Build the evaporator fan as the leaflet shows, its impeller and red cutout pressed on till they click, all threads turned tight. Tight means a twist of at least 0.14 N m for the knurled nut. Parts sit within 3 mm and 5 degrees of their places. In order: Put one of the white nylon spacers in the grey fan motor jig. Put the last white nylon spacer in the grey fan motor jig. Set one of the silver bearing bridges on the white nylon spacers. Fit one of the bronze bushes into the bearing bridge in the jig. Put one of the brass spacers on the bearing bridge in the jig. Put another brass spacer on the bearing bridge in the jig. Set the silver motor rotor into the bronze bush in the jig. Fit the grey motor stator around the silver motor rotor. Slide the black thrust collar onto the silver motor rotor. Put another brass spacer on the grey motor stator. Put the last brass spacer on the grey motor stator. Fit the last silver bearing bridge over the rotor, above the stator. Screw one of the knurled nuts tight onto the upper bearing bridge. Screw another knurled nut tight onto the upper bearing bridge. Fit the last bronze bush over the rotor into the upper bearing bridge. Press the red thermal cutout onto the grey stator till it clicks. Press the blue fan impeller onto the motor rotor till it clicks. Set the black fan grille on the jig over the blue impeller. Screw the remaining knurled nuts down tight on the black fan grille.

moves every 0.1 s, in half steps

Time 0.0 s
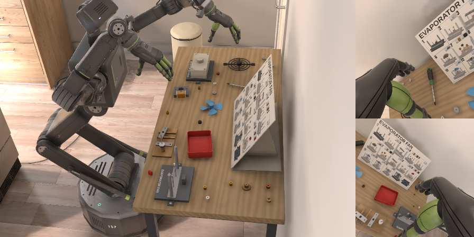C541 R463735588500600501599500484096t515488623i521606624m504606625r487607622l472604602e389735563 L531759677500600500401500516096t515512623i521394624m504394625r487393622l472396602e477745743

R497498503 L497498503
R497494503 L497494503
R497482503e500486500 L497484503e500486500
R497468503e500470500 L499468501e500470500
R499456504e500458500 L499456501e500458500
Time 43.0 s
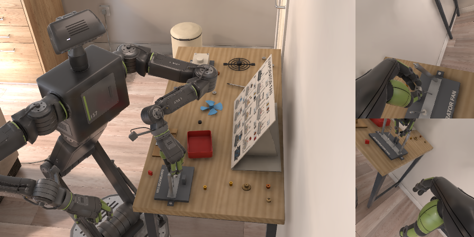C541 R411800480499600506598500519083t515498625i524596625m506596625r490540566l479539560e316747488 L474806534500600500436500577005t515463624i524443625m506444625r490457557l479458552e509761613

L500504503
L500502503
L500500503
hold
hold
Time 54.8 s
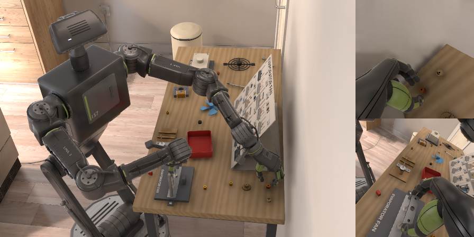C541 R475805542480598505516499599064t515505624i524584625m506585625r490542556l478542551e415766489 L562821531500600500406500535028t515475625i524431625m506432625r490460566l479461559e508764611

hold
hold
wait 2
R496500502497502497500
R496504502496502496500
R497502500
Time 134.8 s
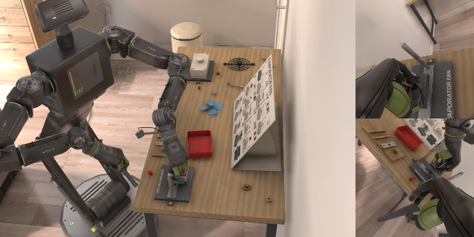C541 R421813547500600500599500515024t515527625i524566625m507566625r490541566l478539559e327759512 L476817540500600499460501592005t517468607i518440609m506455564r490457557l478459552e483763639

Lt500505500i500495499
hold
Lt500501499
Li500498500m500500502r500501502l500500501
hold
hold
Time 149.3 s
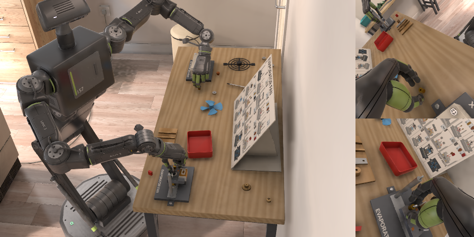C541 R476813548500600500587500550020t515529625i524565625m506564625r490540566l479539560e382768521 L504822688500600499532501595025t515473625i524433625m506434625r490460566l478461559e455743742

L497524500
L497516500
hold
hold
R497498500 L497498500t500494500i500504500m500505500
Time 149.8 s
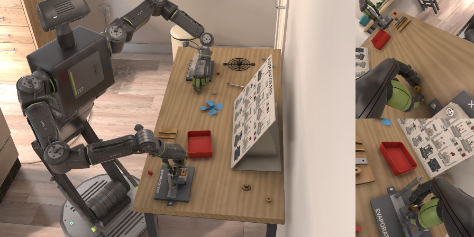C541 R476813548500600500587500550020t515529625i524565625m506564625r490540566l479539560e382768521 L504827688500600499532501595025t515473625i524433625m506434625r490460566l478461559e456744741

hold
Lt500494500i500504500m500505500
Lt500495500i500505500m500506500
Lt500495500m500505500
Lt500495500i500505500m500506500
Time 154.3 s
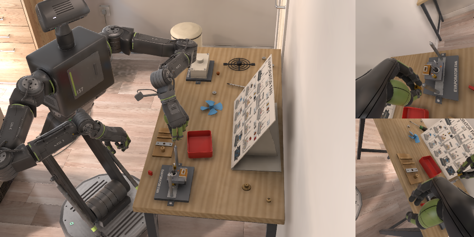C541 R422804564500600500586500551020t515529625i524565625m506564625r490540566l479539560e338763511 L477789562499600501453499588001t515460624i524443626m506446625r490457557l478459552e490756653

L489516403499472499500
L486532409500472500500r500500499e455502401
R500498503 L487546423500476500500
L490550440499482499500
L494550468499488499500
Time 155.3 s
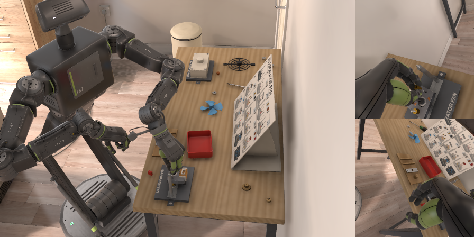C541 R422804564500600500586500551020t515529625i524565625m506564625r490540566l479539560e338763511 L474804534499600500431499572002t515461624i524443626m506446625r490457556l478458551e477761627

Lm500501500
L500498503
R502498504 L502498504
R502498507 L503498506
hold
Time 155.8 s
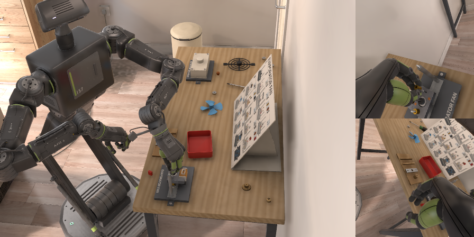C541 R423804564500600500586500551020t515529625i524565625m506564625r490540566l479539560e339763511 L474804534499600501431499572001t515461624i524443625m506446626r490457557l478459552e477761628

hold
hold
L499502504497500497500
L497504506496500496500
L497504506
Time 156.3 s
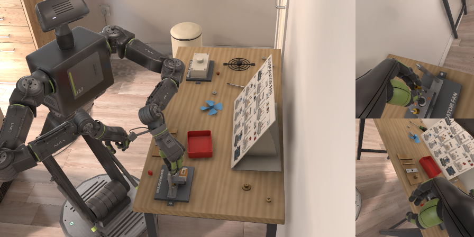C541 R423804564500600500586500551020t515529625i524565625m506564625r490540566l479539560e339763511 L474804534501600499431501572001t515461624i524443625m506446626r490457557l478459552e477761628

hold
L500498503
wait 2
L500498503
L500500503501500501500
L500502503503500503500
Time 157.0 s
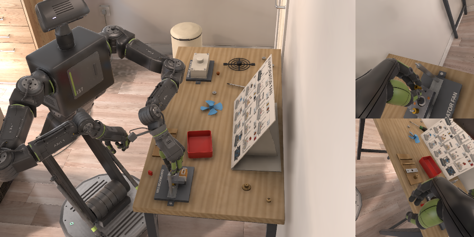C541 R423804564500600500586500551020t515529625i524565625m506564625r490540566l479539560e339763511 L474805535500600500431501572001t515461624i524443625m506446626r490457557l478459552e477762628

L499502501
L499502501
L500504503
R500498503 Lt502494499i498506498m500502499
hold
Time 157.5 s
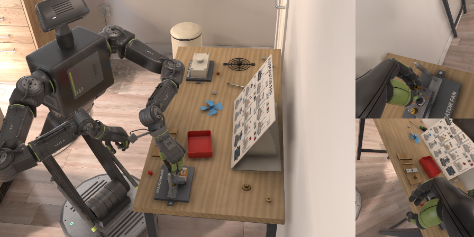C541 R423804564500600500586500551020t515529625i524565625m506564625r490540566l479539560e339763511 L474807535500600500431500572002t515461625i524443625m506446626r490457557l478459552e477762628

hold
L500506503
L500516503
L499522504
L499522504
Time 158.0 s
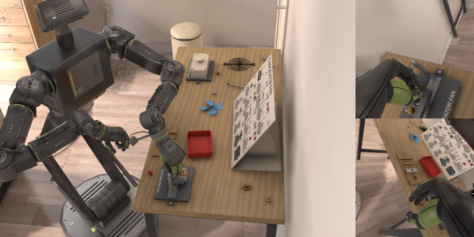C541 R423804564500600500586500551020t515529625i524565625m506564625r490540566l479539560e339763511 L474810535500600500431500572002t516461625i524443625m506446625r490457557l478459552e477764628

L500516503
L500510503t501495498i499504498
Lt500498500i500502500m500501500
Lt500501500i500499500m500499500
Lt500503500i500497500m500496500
Lt500505500i500495500m500494500
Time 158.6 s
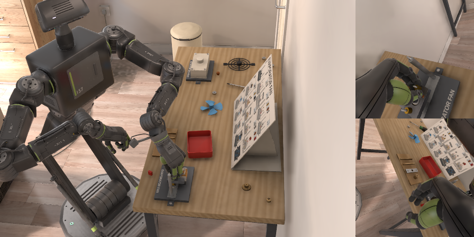C541 R423804564500600500586500551020t515529625i524565625m506564625r490540566l479539560e339763511 L474812535500600500431500572005t516463625i524441626m506446625r490457557l478459552e476766628

Lt500510499i500490499m500488500r500500503l500500502
Lt499510499i500493500r500502506l500501503
Lt499509499i500498500m501492500r500501504
Lt500502500i500502500m501496500r500500503l501502504
Lt500498500r500500502
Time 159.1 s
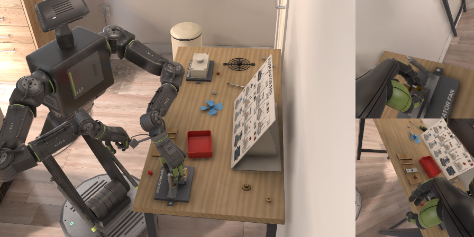C541 R423804564500600500586500551020t515529625i524565625m506564625r490540566l479539560e339763511 L474813535500600500431500572025t515474624i524434625m506433625r490458562l478460555e476766628

Lm500502500l501501503
Lt500498500r500500502
Lm500503500r500500502l500500502
L499494501
L500472503r500501501e503484497
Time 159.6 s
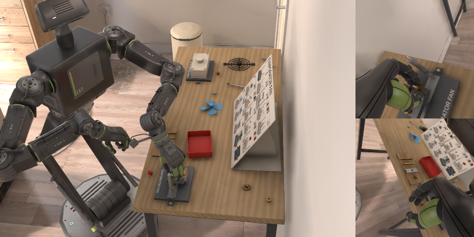C541 R423804564500600500586500551020t515529625i524565625m506564625r490540566l479539560e339763511 L474812535500600500431500572021t515471624i524435625m507436625r490459565l479461559e476766628

L499448504499502499500t500507500i500493500m500493500e507470498
L496436516499512499500t500519500i500481500m500481500e518468516
L494438530500522500500t500530500i500471500m500470500e524474527
L492442541500528503500i500477500e530474541
L491444549499534501500e532480551
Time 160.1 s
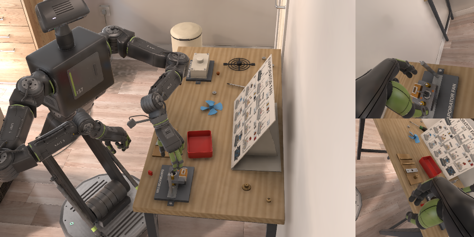C541 R423804564500600500586500551020t515529625i524565625m506564625r490540566l479539560e339763511 L472796541500600499444500583078t515500624i524406625m507406625r490459566l479461559e482758634

L491452551500538500500e529486554
L491462551500538500500
L491476551501538501500
L494490551501538501500
L495504550500536500500
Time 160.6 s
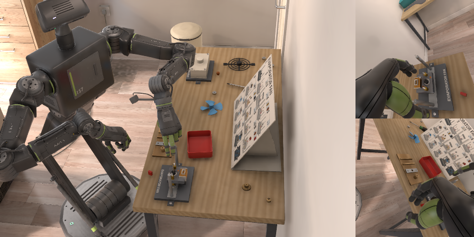C541 R423804564500600500586500551020t515529625i524565625m506564625r490540566l479539560e339763511 L471790553500600500474500597083t515502624i524405625m507404625r490459566l479461559e489756649

L496512551500536500500
L498520552500536500500
L498526552501538501500
L498528552501538501500
L498528552500538500500
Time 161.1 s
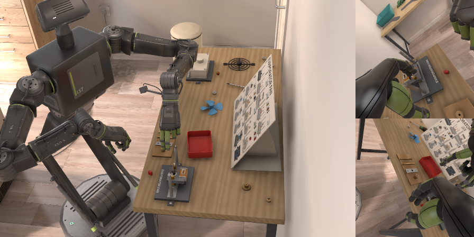C541 R423804564500600500586500551020t515529625i524565625m506564625r490540566l479539560e339763511 L470796568499600500512500599083t515502624i524405625m507404625r490459566l479461559e491761663

L498528552500538500500
L498528552500536500500
L496528551500536500500
L496528551500538500500
L495530547501538501500
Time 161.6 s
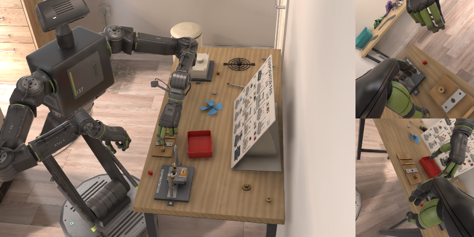C541 R423804564500600500586500551020t515529625i524565625m506564625r490540566l479539560e339763511 L470805581499600500545501589083t515502624i524405625m507404625r490459566l479461559e491766675

L493532543501538501500
L492528536500538500500
L491524527500538500500
L494518519501538499500e500504492
L495512512501536499500e501500482
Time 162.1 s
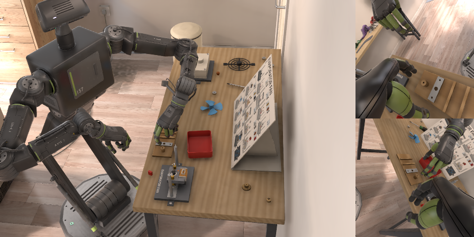C541 R423804564500600500586500551020t515529625i524565625m506564625r490540566l479539560e339763511 L468811588499600500573500568083t515502624i524405625m507404625r490459566l479461559e490769678

L493508507500538500500e500502476
L492510509500538500500
L495510509500538500500
R499498501 L495510509500536500500
L493510507500536500500
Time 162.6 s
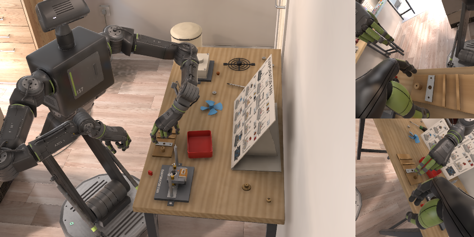C541 R423804564500600500586500551020t515529625i524565625m506564625r490540566l479539560e339763511 L467815590499600500592501539083t515502624i524405625m507404625r490459566l479461559e490771672

L493510507500538500500
L493510507500538500500
L493510507500536500500
L492510506500536500500
L492510506501536499500
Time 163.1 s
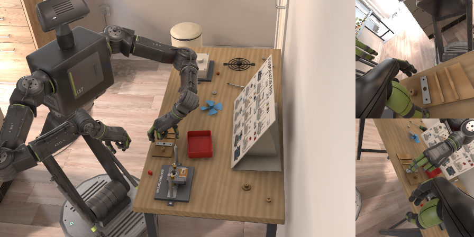C541 R423804564500600500586500551020t515529625i524565625m506564625r490540566l479539560e339763511 L465818592499600500600501505083t515502624i524405625m507404625r490459566l479461559e489772664

L492510506500534497500
L493510505500532500500
L495508506500524500500
L496504504500516500500
hold
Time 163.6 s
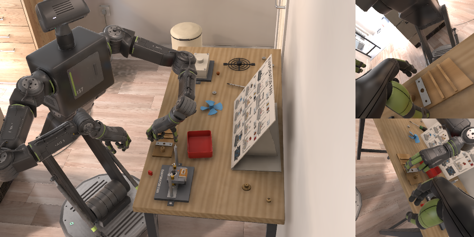C541 R423804564500600500586500551020t515529625i524565625m506564625r490540566l479539560e339763511 L464820592499600500598501482083t515502624i524405625m507404625r490459566l479461559e488773659

L499498501500502500500
hold
hold
L500514503e500500500
L499528504
L497526503
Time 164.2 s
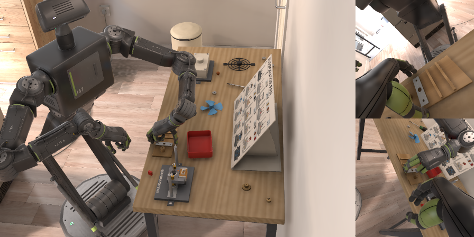C541 R423804564500600500586500551020t515529625i524565625m506564625r490540566l479539560e339763511 L464824593499600501598501482083t515502624i524405625m507404625r490459566l479461559e487773658

L499518501
hold
hold
hold
Lt500494500i500505500m500505500
hold
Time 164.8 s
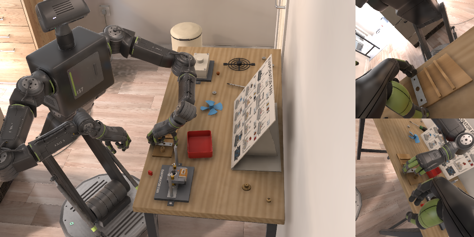C541 R423804564500600500586500551020t515529625i524565625m506564625r490540566l479539560e339763511 L464826593499600500598501482077t515499624i524408625m507407625r490459566l479461559e487775658

Lt500494500i500505500m500505500
Lt500494500i500505500m500505500
Lt500494500i500505500m500505500
Lt500494500i500505500m500505500
Lt500497500i499501500m500501500
Lt500490500i499504500m500504500r500500499l500499499
Lt501483499i499508500m500507499r500500497l501500497
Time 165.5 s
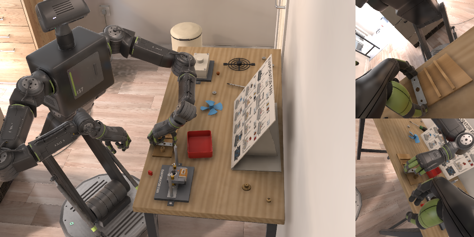C541 R423804564500600500586500551020t515529625i524565625m506564625r490540566l479539560e339763511 L464826593499600500598501482066t515493624i524413625m507412625r490459565l478461559e487775658

Lt501481499i500509500m500509499l501499497
Lt501481499i500511500m500510499r500500497
Lr500500497l501500498
Ll500500498
Lt500488500i499507500m499506499r500500497l500500498
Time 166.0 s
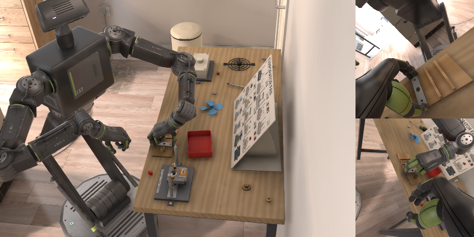C541 R423804564500600500586500551020t515529625i524565625m506564625r490540566l479539560e339763511 L464825593499600500598501482063t515492624i524414625m507413625r490459561l479460555e487774658

Lt500492500i499505500m499504500r500499498l500499498
Lt500496500i500502500m500502500r500500499l501500500
Lt500499500i501500500m501500500r500500501l500500501
Lt500501500i500498500m501498500
Lt500503500i500496500m500496500r500500501
Lt500508500i500492500m500492500r500500502l500500501
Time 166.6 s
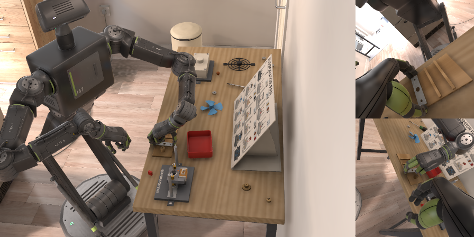C541 R423804564500600500586500551020t515529625i524565625m506564625r490540566l479539560e339763511 L464826593499600500598501482070t515495624i524410625m507410625r490459561l478460555e487775658

Lt500508500i500493500m499493500l501501502
Lt500505500i500497500m499497500r500500504l501501503
Lt500501500r500501503
Lt500499500m500501500r500500502l500500502
Lr500500502
Ll500500501
Ll500500501
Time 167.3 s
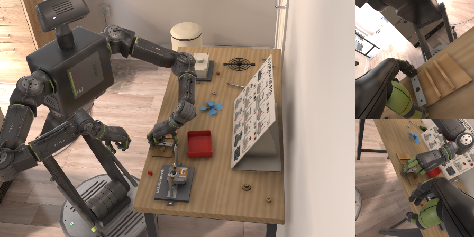C541 R423804564500600500586500551020t515529625i524565625m506564625r490540566l479539560e339763511 L464826593499600500598501482081t515501624i524405625m506405625r490460566l479461559e487775658

hold
L499500501
L499502501
Lt500495500i499505500m500505500
hold
Li500505500m500505500
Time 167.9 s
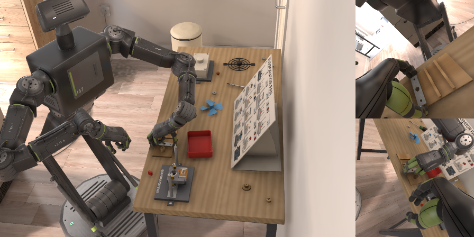C541 R423804564500600500586500551020t515529625i524565625m506564625r490540566l479539560e339763511 L464826592499600500598501482072t515497624i524410625m506410625r490460566l479461559e487775658

Lt500501500i500501500m500505500
Lt500499500m500501500
Lt501492500i500503500m500502499r500500499l500500499
Lr500500497l500499498
Lt500492500i500505500m500504500
Lt500491500i500506500m500506500r500500497l501499498
Lt500490500i500506500m500507500r500500497l501500498
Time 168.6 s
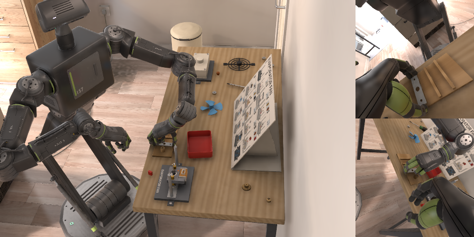C541 R423804564500600500586500551020t515529625i524565625m506564625r490540566l479539560e339763511 L464826592499600500598501482067t515494624i524412625m506412625r490460563l479460557e487775658

Lt500488500i499506500m500507500l500500498
L500498503t501487499i499507500m500507499r500499497l500500498
L500490503t501485499m500508499l500500498
L500480503t501484499i500508500m500509499r499499498l500499498
L499470501
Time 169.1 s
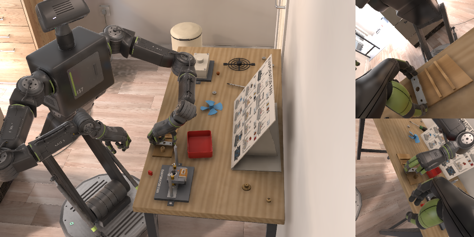C541 R423804564500600500586500551020t515529625i524565625m506564625r490540566l479539560e339763511 L464824593499600501598501482065t515493624i524413625m506413625r490459559l479460554e487774658

L499464501t501482499i499509500m500510499r500499498l500499498
L499464501
L499474501
L499488501t501481499i500509500r500499498l500499499
hold
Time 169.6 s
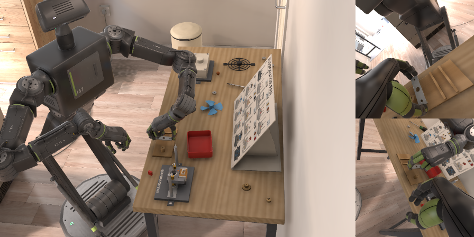C541 R423804564500600500586500551020t515529625i524565625m506564625r490540566l479539560e339763511 L464818593499600500598501482065t515493624i523413625m506413625r490458557l478459552e488772658

hold
Lt501484498i499510499m500510499
Lt500489498i499510499m500509499
Lt499502501i500504500m500503501r500503510l501503508
Lt499504502i501503501m500502502
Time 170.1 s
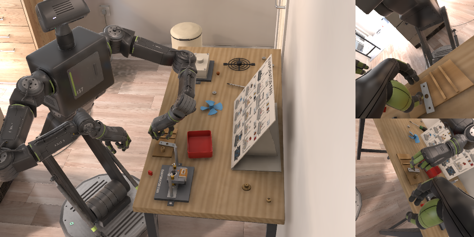C541 R423804564500600500586500551020t515529625i524565625m506564625r490540566l479539560e339763511 L464818592499600500598501482025t516469622i523429624m506428624r490457556l478458551e488772658

Lt499503502i501502501m500502502
Lt499499500i500504500m500504500
Lt500496500i500505500m500506500l500500501
Lt500496500i500505500m500505500
Li500505500m500505500
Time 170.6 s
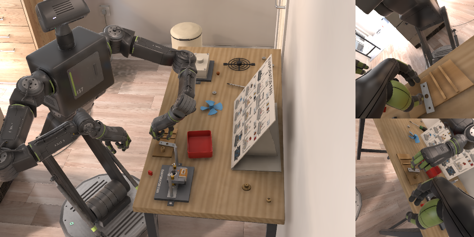C541 R423804564500600500586500551020t515529625i524565625m506564625r490540566l479539560e339763511 L464818592499600500598501482022t515470624i524434625m506434626r490460566l479461560e488772658

Lt500497500i500505500m500505500
Lt500496500i500505500m500505500
Lt500496500i500505500m500505500
Lt500496500i500505500m500505500
Lt500496500i500506500m500505500
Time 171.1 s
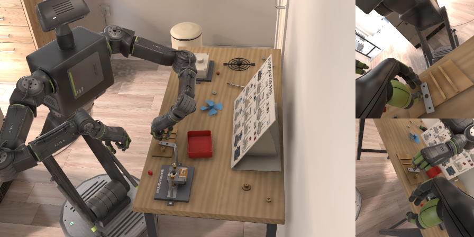C541 R423804564500600500586500551020t515529625i524565625m506564625r490540566l479539560e339763511 L464818592499600500598501482009t515465624i524442626m506441626r490460566l479461560e488772658

Lt500496500i500506500m500505500
Lt500496500i500506500m500506500
Li500503500
Lt499506502i501492502m499507495
Lt499524503i501475503m499513481
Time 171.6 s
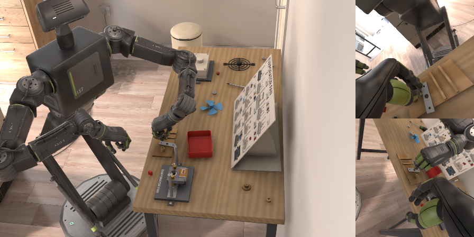C541 R423804564500600500586500551020t515529625i524565625m506564625r490540566l479539560e339763511 L464818592499600500598501482000t516461624i524448626m506449626r490460566l479461560e488772658

Lt499538502i496457501m499512462
Lt501541498i493462498m501504460
Lt501530495i494472495m501496471
Li494486496
Lm500497495
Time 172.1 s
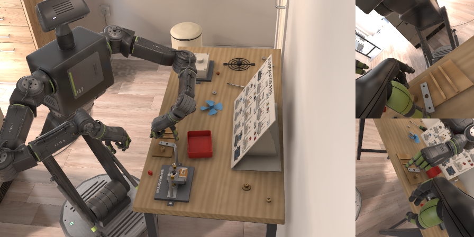C541 R423804564500600500586500551020t515529625i524565625m506564625r490540566l479539560e339763511 L464818592499600500598501482066t515510623i518399625m506458576r490460566l479461560e488772658

hold
hold
hold
hold
L500496503499492499500t500485501i500509501
L503496503499482499500t500482498i500512501
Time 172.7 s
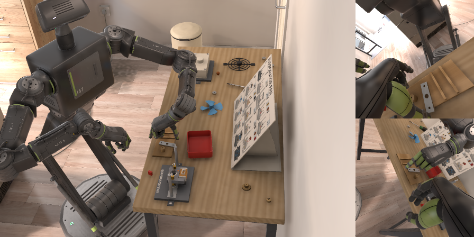C541 R423804564500600500586500551020t515529625i524565625m506564625r490540566l479539560e339763511 L464818592499600500599501484067t515509623i515398625m506456575r490460566l479461560e488772659

L504494501500472500500t500483494i500512500
L504494501500466500500t500487487i500512491
L504494501500464500500t500489486i500513484e505496529
L504494501500464500500t501488489i501511484
L506494500500462500500t501489495i501509491
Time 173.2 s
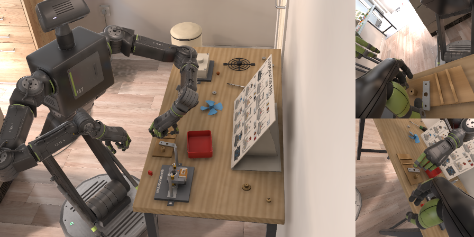C541 R423804564500600500586500551020t515529625i524565625m506564625r490540566l479539560e339763511 L465816592500600501598500518027t516482607i516422609m506456575r490460566l479461560e489771666

L504494501500462500500t500496498i499499501
L504494501499464501500t500494499i500502499m500500499r500500499l500500499
L504494501497464500500t500499500i500502499r500499500l501500500
L506494500499462499500i501507498
L504494501500462500500r500500501
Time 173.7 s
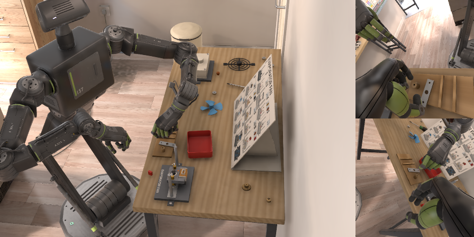C541 R423804564500600500586500551020t515529625i524565625m506564625r490540566l479539560e339763511 L467815592500600500586500551020t516477607i517428608m506456574r490459566l479461560e490772675

L504494501500462500500t500500499i500504498r499500500e501490528
L506492500500462500500i500501500m500500501
L506492500500464500500t500498499i500504499m501500500r500500499l500500499
L504494501500464500500t500501500i500500501m500500501r501500500l499500500
L504494501500464500500t501500501
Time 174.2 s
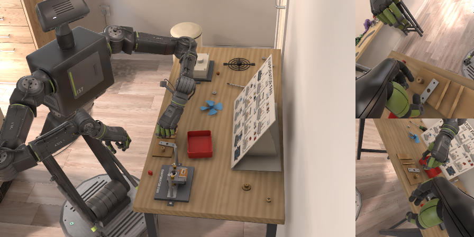C541 R423804564500600500586500551020t515529625i524565625m506564625r490540566l479539560e339763511 L469814591499600501566500575017t516476606i517432607m506456574r490460566l479461559e490770683

L504496501500462500500i500498500r500500501
L503496500500462500500l501500500
L503496500499462499500
L503496500499464499500
L501502501500466500500
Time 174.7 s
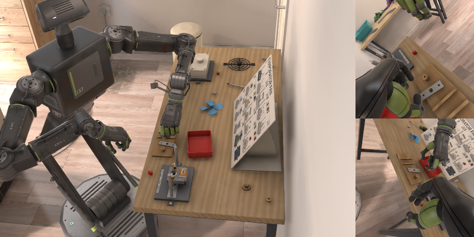C541 R423804564500600500586500551020t515529625i524565625m506564625r490540566l479539560e339763511 L470814591500600500533500594018t517476607i517430607m506456575r490460566l479461560e489769688

L503526500500474500500
L503550500500486500500
L501554501500494500500e494516500
L499542501
L499520501
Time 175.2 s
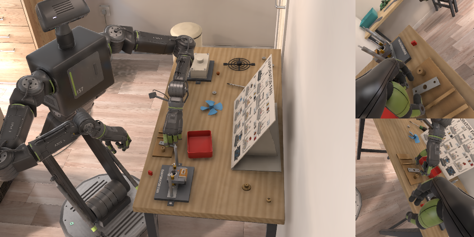C541 R423804564500600500586500551020t515529625i524565625m506564625r490540566l479539560e339763511 L471825591499600500523500597018t517476607i517430607m506456575r490460566l479461560e488772689

L499506501
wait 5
L497496500
hold
hold
hold
